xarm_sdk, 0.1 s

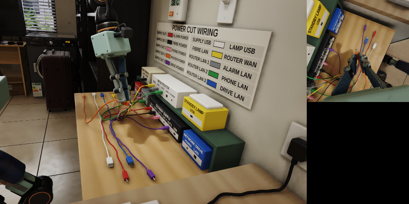R 450 -77 916, 19 -26 -95, -79 -62 1, 11. Camera 307 -653 1129, 36 86 -36, 93 -36 8
arm.set_servo_cartesian([449.6, -76.8, 916.1, 179.4, -19.0, -51.6])
arm.set_gripper_position(67)

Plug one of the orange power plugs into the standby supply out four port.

arm.set_servo_cartesian([493.2, -49.6, 916.2, 180.2, -19.0, -42.5])
arm.set_gripper_position(0)
